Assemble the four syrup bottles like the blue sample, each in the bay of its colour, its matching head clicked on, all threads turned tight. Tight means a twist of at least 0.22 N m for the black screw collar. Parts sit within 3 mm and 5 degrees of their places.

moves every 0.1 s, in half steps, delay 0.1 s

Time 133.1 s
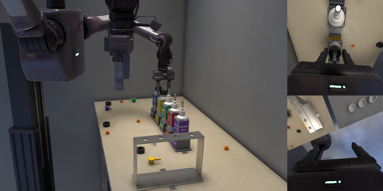C517 R484546435500600500492500400110e408466432 L526611628499600500408500461047e464513657

L497500501501394498500
L497498501501394498500e500504500
L498498499500396500500
L499496497500394500500
L498498499500394500500
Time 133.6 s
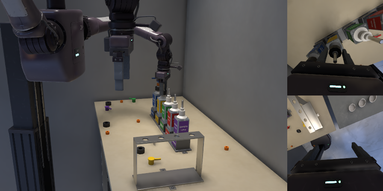C517 R484546435500600500492500400110e408467432 L526611628500600500493500400047e463516658

L497500501500394500500
L497498501500394500500
L498498499500394500500e506500496
L498498499500394500500
L498498499500394500500
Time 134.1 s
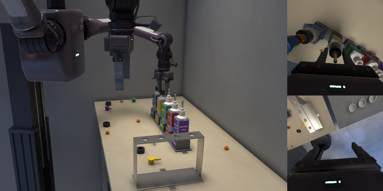C517 R484546435500600500492500400110e408466432 L526611628500600500574500433047e463518659

L496500501500394500500
L498498499500396500500
L498498499500394500500
Re508498502 L498498499500394500500e505502497
L498498499500394500500e506492496
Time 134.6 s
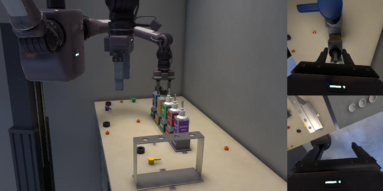C517 R484546435500600500492500400110e409466432 L526611628500600500596500528047e462520659

L498498499500394500500
L497500501500394500500
L497500501500394500500e504506499
L498498499500418500500
L499498497500462500500
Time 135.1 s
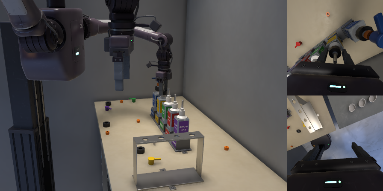C517 R484546435500600500492500400110e409466432 L526611628500600500530500595047e462520659

L496498499
hold
hold
L498498499500500500484
hold
hold
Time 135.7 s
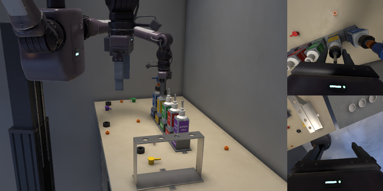C517 R484546435500600500492500400110e409466432 L526611628500600500521500598047e462520659

hold
hold
hold
L498498499500524500500
L498498499500568500500
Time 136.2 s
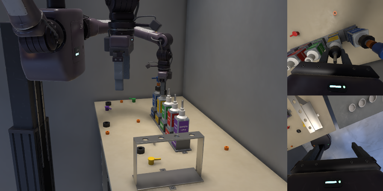C517 R484546435500600500492500400110e409466432 L526611628500600500528500596037e462520659

L498500499500596500490
L498500499500604500500e507490498
L498500499498606499500
L498500499498606499500
L496500499500606500500
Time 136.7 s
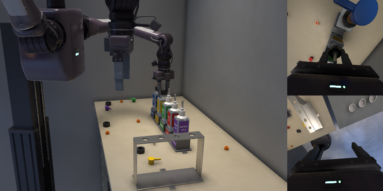C517 R484546435500600500492500400110e409466432 L526611628500600500595500532037e463519659

L496500499500606500500e506488496
L496500499500606500500
L496500499500606500500
L496500499500606500500
L497500501500606500500e509486492
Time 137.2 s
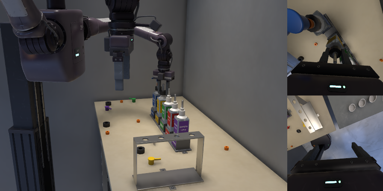C517 R484546435500600500492500400110e408466432 L526611628500600500571500429037e463517658

L497500501499606502500
L498500499500606500500
L496500499500606500500
L496500501500606500500
L496502501500606500500e506488496
